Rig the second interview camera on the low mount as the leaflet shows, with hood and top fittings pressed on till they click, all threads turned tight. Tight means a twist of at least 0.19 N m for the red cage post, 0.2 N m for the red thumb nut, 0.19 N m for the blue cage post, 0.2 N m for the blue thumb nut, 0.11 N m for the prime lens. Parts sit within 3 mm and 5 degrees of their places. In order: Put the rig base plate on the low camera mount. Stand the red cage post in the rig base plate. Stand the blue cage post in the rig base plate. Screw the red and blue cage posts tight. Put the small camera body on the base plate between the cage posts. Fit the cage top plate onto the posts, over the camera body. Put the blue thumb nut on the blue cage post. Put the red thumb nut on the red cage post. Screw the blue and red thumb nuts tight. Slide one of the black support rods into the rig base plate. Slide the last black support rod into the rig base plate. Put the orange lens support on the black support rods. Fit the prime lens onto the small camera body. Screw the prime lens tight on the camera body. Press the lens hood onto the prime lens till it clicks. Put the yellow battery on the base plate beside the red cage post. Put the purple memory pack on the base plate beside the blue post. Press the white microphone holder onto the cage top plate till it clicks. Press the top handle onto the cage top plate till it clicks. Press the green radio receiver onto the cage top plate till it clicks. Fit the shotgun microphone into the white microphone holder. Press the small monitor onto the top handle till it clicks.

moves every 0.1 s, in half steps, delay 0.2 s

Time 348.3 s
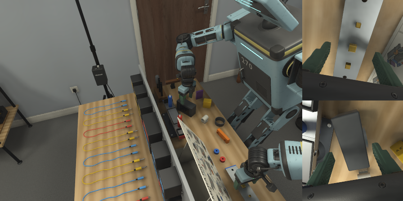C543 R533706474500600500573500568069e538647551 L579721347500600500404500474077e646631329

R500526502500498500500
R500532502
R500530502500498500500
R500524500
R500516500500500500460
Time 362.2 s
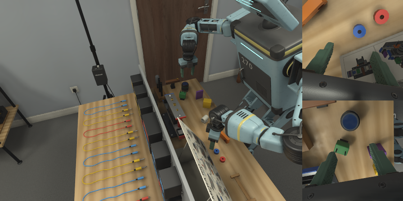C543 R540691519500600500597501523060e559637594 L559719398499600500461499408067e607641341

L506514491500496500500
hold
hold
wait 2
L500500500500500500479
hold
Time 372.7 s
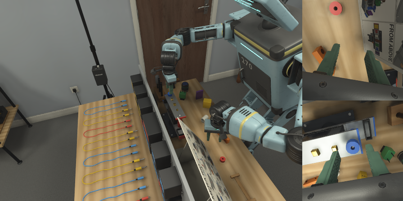C543 R507680470500600499477501597047e534633543 L558710397499600500402499522046e605639342

L529544452500514500500
L519528472498508500500
L509512488
hold
hold
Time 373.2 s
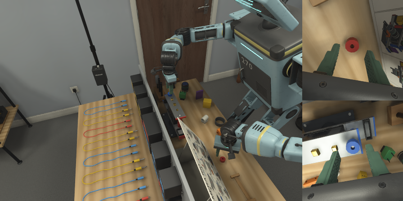C543 R507680470500600499477501597047e534633543 L567723384500600499406500534046e620640335

R500512500 L498512500
R500526500502498500500 L498524500502500500500
R502534500 L498530500
R502530500500500502490 L498528500
R500522500 L500522502
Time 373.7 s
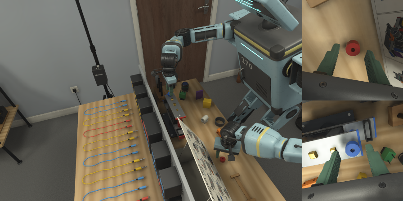C543 R508685470500600500476500597047e534635543 L567727383499600500406499534046e620642336

R500514500 L500514502500500500460
R500508500 L500506500500500500460
L500502498500502500460
hold
L500500500500500500500
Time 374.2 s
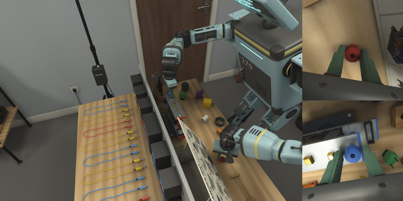C543 R508688470500600499476501597037e535637543 L566730383499600500406499535027e619644336

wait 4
L500492500
L500482500
L500464500
L497448503500496500500
L488436514500484500500
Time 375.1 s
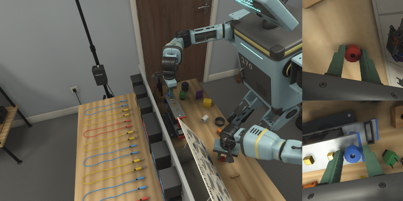C543 R508688470500600499477500597037e535637543 L567728383499600500406499535027e620642336

L479430526500470498500e476476504
L463426542500450498500e455478514
L450426558500430500500e438484526
L440430565500418500500e425490537
L435432568500410500500e421490544
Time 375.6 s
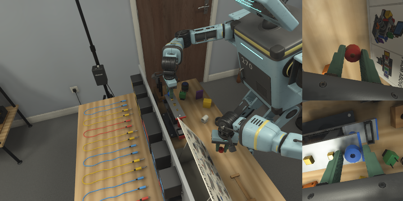C543 R508688470499600499477500597037e535637543 L560709391499600500400499506027e612637338

L433434570500406500500e419488550
L429434569500406500500e420482556
L427438568500406500500e423482561
L427440568500406500500e428480566
L425452570500408500500e432482574
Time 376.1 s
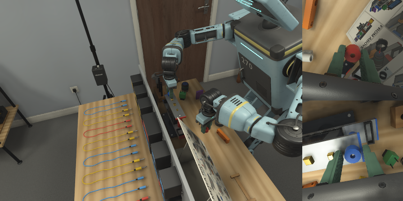C543 R508688470500600499477500597037e535637543 L542691409500600500429500429027e590633352

L421464567500410502500e437486577
L426486558500416502500e449494574
L435504546501428502500e459502564
L451512529501448502500
L472518514500468500500
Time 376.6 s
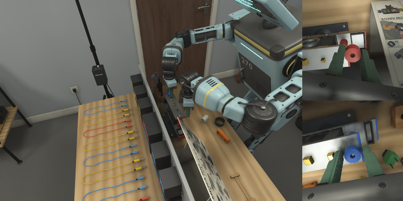C543 R508688471500600499477500597037e535637543 L523682427500600500504500400027e575630372

L486510505500486500500
hold
hold
hold
L500504500500500502500
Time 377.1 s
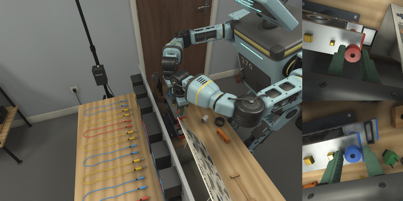C543 R508688470499600499476500597037e535637543 L517684430499600500524500403027e573631376

L500508500
L502510499
L500510498
L500510500
L500508500
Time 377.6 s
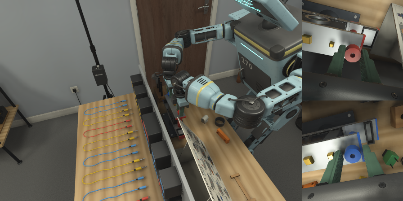C543 R508688470500600499477500597037e535637543 L517686429499600500524500403027e573632375

L500508500
L500508500
L500508500
L500508500
L500506500
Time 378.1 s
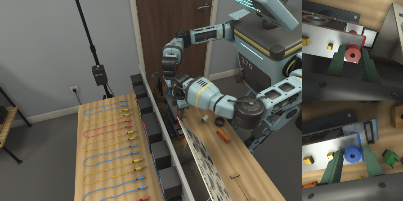C543 R508688470500600499477500597037e535637543 L517688429499600500524500403027e573633376

hold
hold
L500500500
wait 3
R500500500500510500487 L500502500500548500506
R500500500500520500500 L500504500500598500500
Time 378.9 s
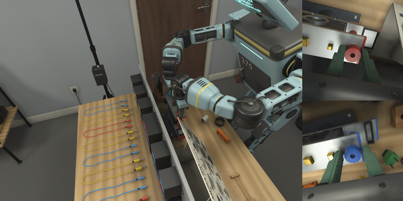C543 R508688470500600499477500597037e535637543 L517688430499600500524500403027e573633376

R500500500500524500500 L500506500500616502500e500494498
R500500500500526500500 L500506500498618501500
R500500500500526500500 L500506498498618500500
R500500500500524500496 L500506498498618500500
R500500500500524500500 L500506498498618500500e498494500
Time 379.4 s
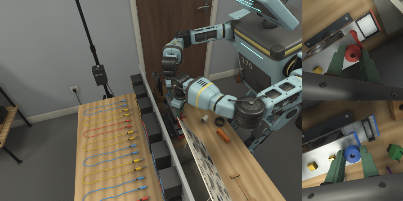C543 R508688470499600499496501600027e535637543 L517688430498600500439499421027e573632375

R500500500500524500500 L500506498498618501500
R500500500500524500500 L500506498498618501500
R500500500500524500500 L500506498498618501500e500494502
R500500500500524500500 L500506498498620501500
R500500500500526500500 L500506498498620501500
